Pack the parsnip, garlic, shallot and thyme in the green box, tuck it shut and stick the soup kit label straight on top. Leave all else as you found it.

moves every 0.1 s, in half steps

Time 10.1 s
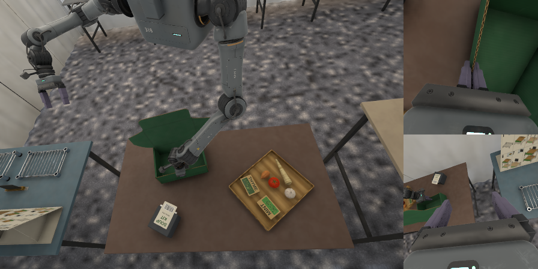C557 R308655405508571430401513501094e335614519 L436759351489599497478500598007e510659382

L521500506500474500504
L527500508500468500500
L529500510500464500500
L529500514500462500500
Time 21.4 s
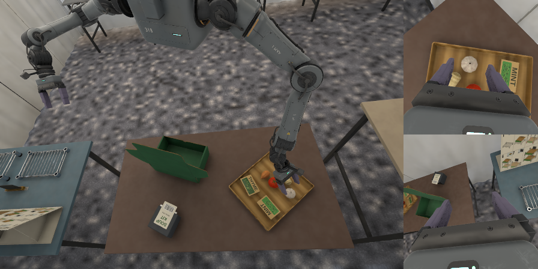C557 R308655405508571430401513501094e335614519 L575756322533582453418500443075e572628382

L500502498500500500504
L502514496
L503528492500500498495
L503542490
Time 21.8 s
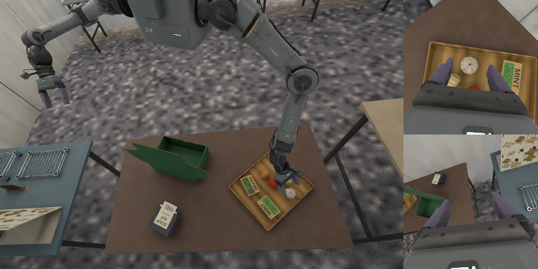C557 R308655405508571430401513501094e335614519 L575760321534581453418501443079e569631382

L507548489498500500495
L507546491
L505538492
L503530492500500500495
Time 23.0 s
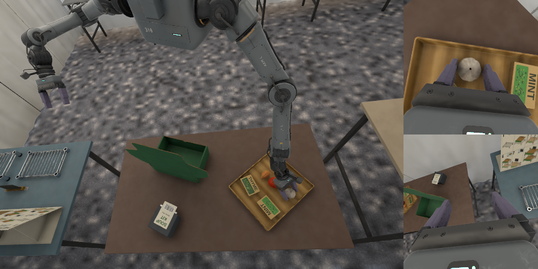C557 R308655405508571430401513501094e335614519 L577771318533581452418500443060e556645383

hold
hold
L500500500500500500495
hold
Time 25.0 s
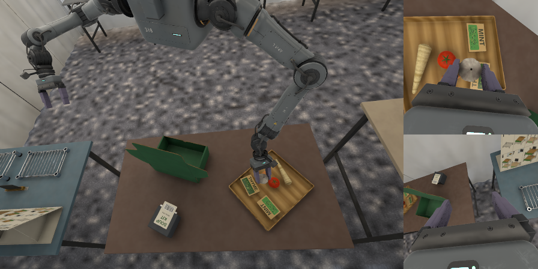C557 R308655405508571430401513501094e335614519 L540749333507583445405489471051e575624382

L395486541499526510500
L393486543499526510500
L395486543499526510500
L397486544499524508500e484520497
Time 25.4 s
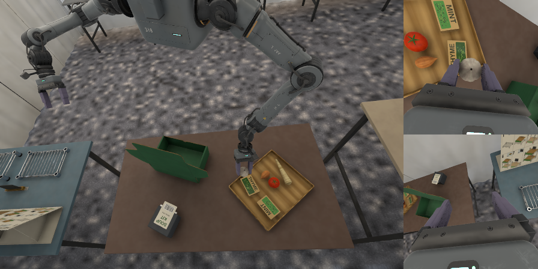C557 R308655405508571430401513501094e335614519 L517746343490583445402482490051e573627383

L397486546499524508500
L397484546499524508500
L400486548498524506500
L400486548496522506500
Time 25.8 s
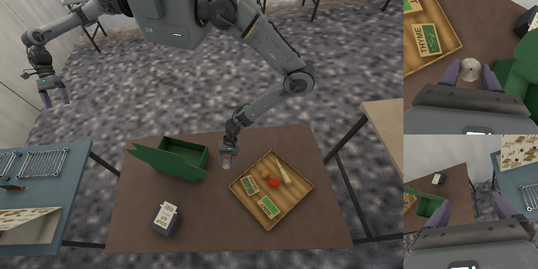C557 R308655405508571430401513501094e335614519 L494743353476581447403477508051e569633383

L398484550498522506500
L400484550498522504500
L400484548496522504500
L400488550496522504500
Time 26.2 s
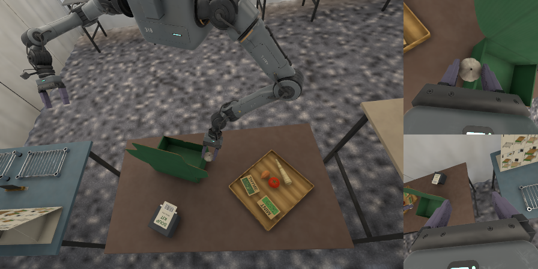C557 R308655405508571430401513501094e335614519 L472739365465579450407474524051e562641385

L399490546498522502500
L396492532496524498500e441538495
L391496519494526494500
L390502503493526489500
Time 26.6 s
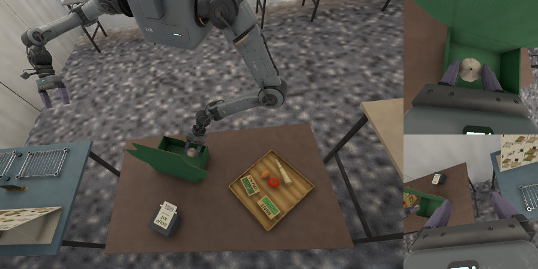C557 R308655405508571430401513501094e335614519 L449738371458579454412478542051e549650385

L395508490491526485500
L398514476489526483500
L401522470488526479500
L413540471490522481500
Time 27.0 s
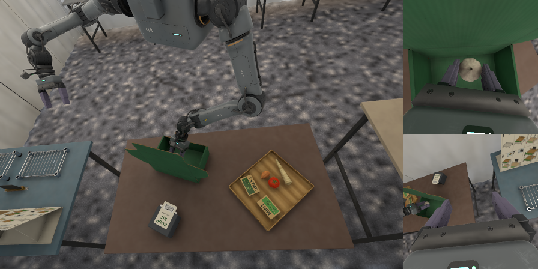C557 R308655405508571430401513501094e335614519 L427743366461580455420495560051e529656382

L434564477493516487500
L463584489495510492500
L486594497
L500586502
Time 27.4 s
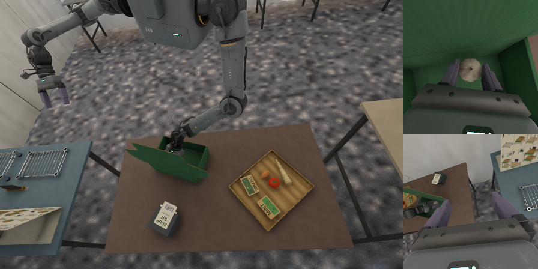C557 R308655405508571430401513501094e335614519 L419761363462581455424500565051e512660385

L502566502
L502548500
L502536500500500498511
L502522500
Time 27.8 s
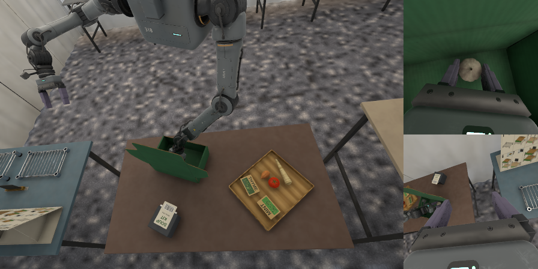C557 R308655405508571430401513501094e335614519 L419771364463581455424501565051e503662391

L500508500
hold
L500500500
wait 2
L500496500
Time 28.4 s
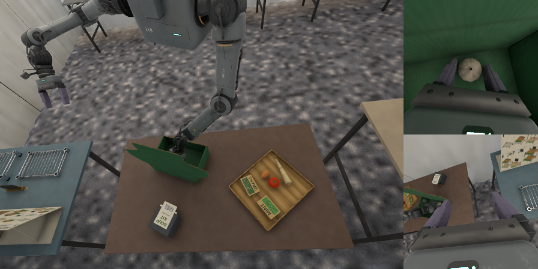C557 R308655405508571430401513501094e335614519 L419772363463581455424501565062e502662391

L500480500
L502460500
L510436499502498500500
L518420501502498502500
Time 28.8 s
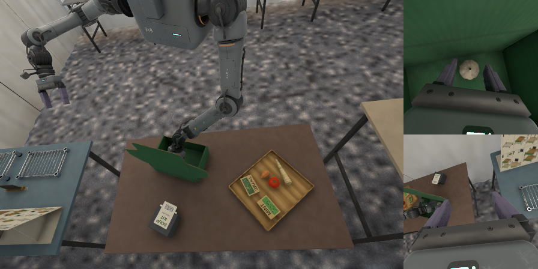C557 R308655405508571430401513501094e335614519 L420763364463581455423500564062e510661387

L536416499504494502500
L556422502506490502495
L577438504508488503500
L593456505510486505500e600474498
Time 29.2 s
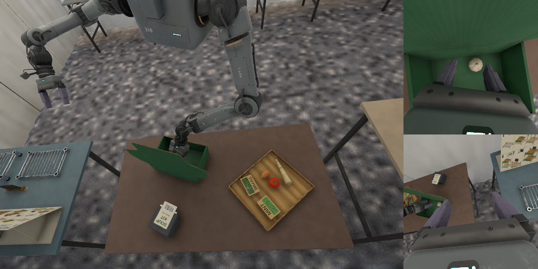C557 R308655405508571430401513501094e335614519 L432746364464583457420496559062e529656381

L601472504510484505500
L605484506510484503500
L607490503510486503500
L608496501508488503500
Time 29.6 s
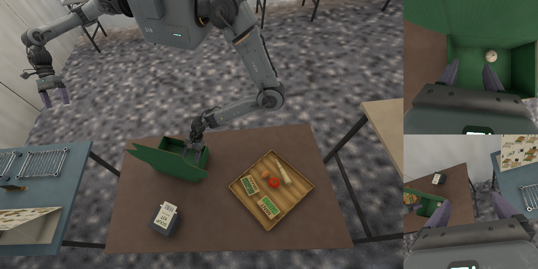C557 R308655405508571430401513501094e335614519 L454742365466585460414489549057e549648381

L608500499506492502500
L606504498504498502497
L604506494502502500497
L604510494502504498497
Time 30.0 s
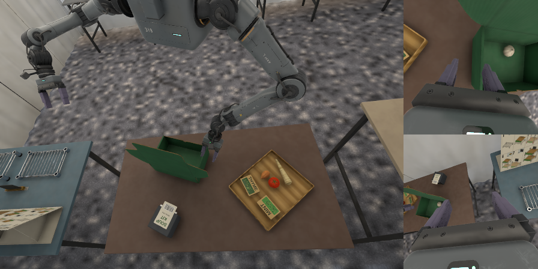C557 R308655405509571430401513501094e335614519 L478742364467586462412487546057e564637381

L604516490500508498500
L603520488496512498500
L601520486496514496500
L601520488496514496500
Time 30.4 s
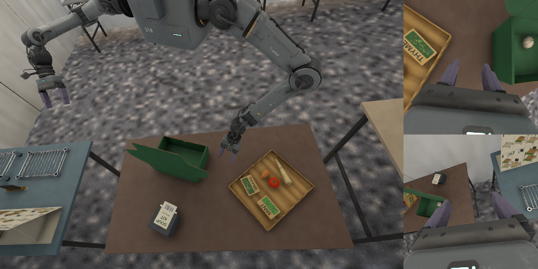C557 R308655405508571430401513501094e335614519 L500746361465586463416489554054e573626381

L601522486496516496500
L601522486496516496500
L601522484494516496500
L601522486494516496500
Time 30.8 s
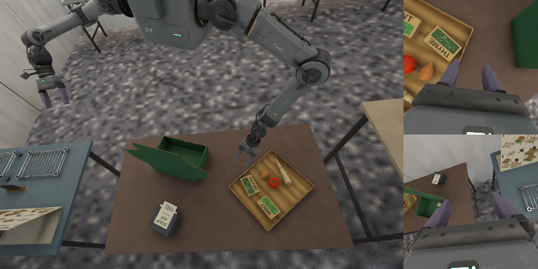C557 R308655405508571430401513501094e335614519 L523751358463586464423494564054e577621382

L601522488496516496500
L601522488496514496500
L597520486496514496500
L589520487496514496500
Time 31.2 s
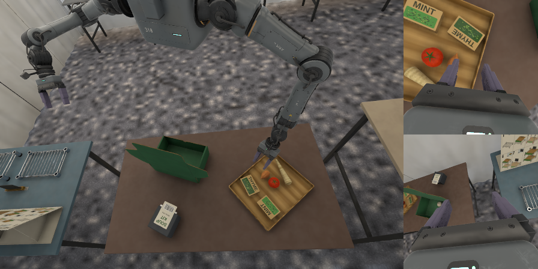C557 R308655405508571430401513501094e335614519 L545755355461585465431498572054e578620384

L569516488496510498500
L548510494498508498500
L526506498
hold
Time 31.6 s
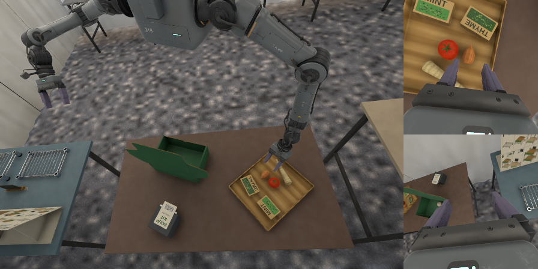C557 R308655405508571430401513501094e335614519 L556758353460585466436500577054e577623385

hold
hold
L496516494500502498495
L489532489502506498500
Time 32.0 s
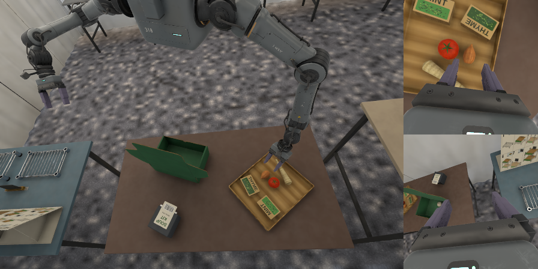C557 R308655405508571430401513501094e335614519 L556759353460585466436501577054e576624385

L481542487502508498500
L479546484502506498500
L479542484
L478532482500500498495
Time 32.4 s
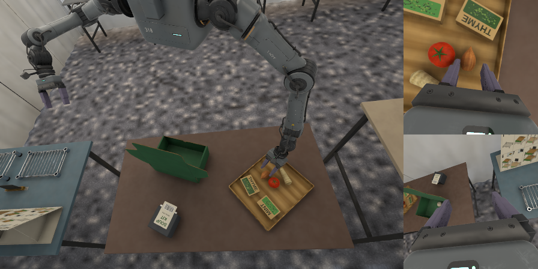C557 R308655405508571430401513501094e335614519 L551769349460586469440500580049e570634386

L481522485
L481512485500500500495
L487506491
L498502496500500500495
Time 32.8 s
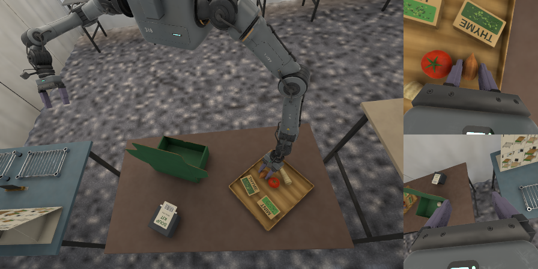C557 R308655405508571430401513501094e335614519 L547772347460586469440500580039e566637385

hold
L500500500500500500495
L500496500
L500480502500500500495
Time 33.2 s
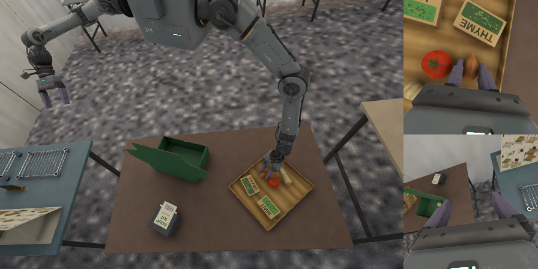C557 R308655405508571430401513501094e335614519 L548772347460586469440500580036e566637385

L500460502
L488438505
L469428509498500500500
L441438515
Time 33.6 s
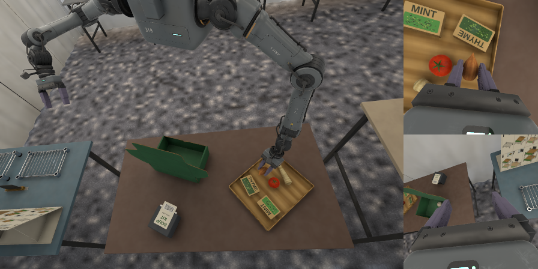C557 R308655405508571430401513501094e335614519 L545759348461586469439501580036e574624382

L415458521496498500500
L399476522496498498500
L397486522496498498500e487510491
L397490522496498500500e481520491
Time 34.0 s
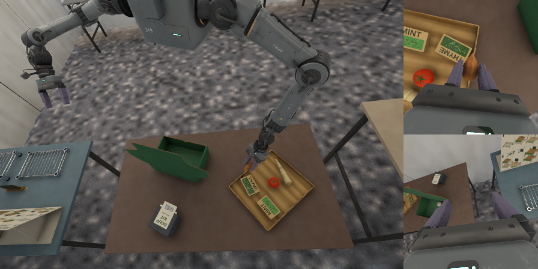C557 R308655405508571430401513501094e335614519 L525753353462586466438504579036e575621380

L397490522496498500500
L395488522498500502500
L397482520498502506500
L397478522499504510500
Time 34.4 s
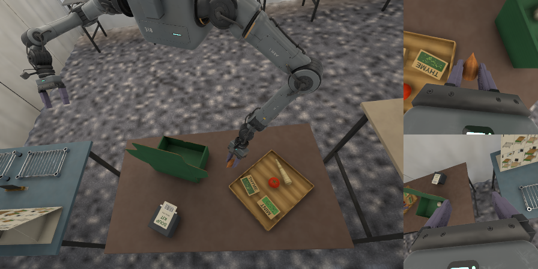C557 R308655405508571430401513501094e335614519 L502750357460584464438504578036e571627379

L398474526501506512500
L398470524503508514500
L398470524503512514500
L398476524503512512500
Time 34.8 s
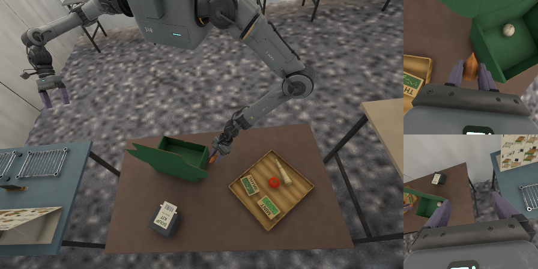C557 R308655405508571430401513501094e335614519 L479744363450581468443498582036e566632378

L396482526502512506500
L396490526502512500500
L398496524502512494500
L400502524501512492500
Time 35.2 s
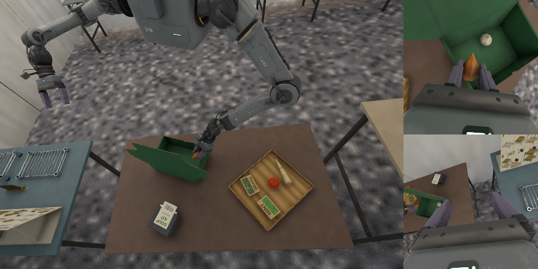C557 R308655405508571430401513501094e335614519 L457741369447581474451496587036e556641377

L400504524501512490500
L400510526501512488500
L404518524501512488500
L425546518499510492500
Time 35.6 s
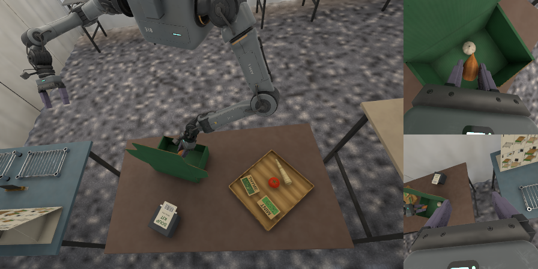C557 R308655405508571430401513501094e335614519 L435744375452585479459499591036e538650376

L449572512500506494500
L477588508
L492588503
L502574502
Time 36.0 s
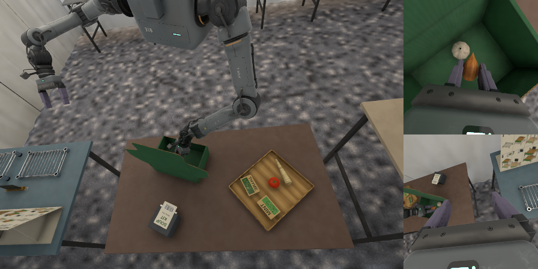C557 R308655405508571430401513501094e335614519 L427762376454586480461501592036e523657381

L502554502
L502540500
L502530498500500500511
L502516500
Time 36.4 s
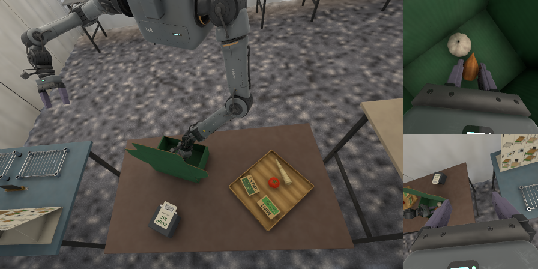C557 R308655405508571430401513501094e335614519 L428772376454586480461500592036e517660385

L500504500
hold
hold
hold
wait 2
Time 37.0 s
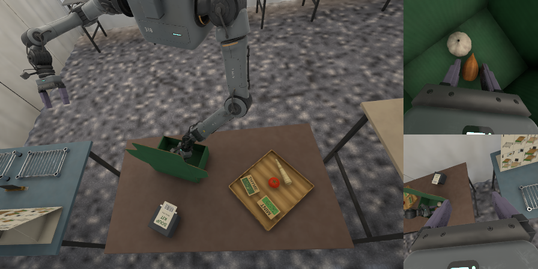C557 R308655405508571430401513501094e335614519 L428772376454586480461500592047e517660385

L500478500
L502454500
L512432495500498500500
L522418494500494500500
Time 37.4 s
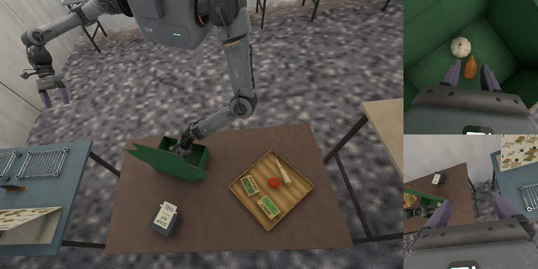C557 R308655405508571430401513501094e335614519 L429763376454586480461501592047e523657381

L541414489500488502500
L559420481498482504500
L582440475498476504500
L596458474498472504500
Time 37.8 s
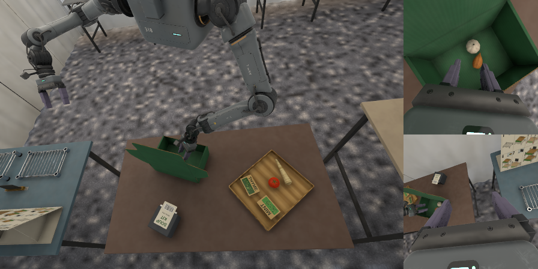C557 R308655405509571430401513501094e335614519 L441746372455585473449500586047e541650377

L604474472498470506500
L608486469498468506500
L610494469498468504500
L608496471498470504500
